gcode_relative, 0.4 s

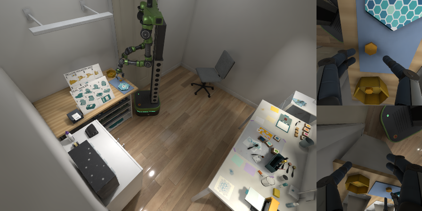R 367 -104 962, 14 10 -98, -88 46 -9, 80, tips 0 -50 145, 12 48 147, -12 48 146. L 421 189 925, -5 -4 -100, 80 60 -6, 63, tips 0 41 146, 12 -39 147, -12 -40 147. Base. Camera 256 1865 2278, -17 -63 -76, -99 14 10

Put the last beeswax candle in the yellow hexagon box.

T1 G91 G1 X0.4 Y-0.2 Z-0.2 A0.0 B0.0 C0.0 S80.4
T2 G91 G1 X-2.2 Y2.4 Z-2.3 A0.0 B0.0 C0.2 S63.8
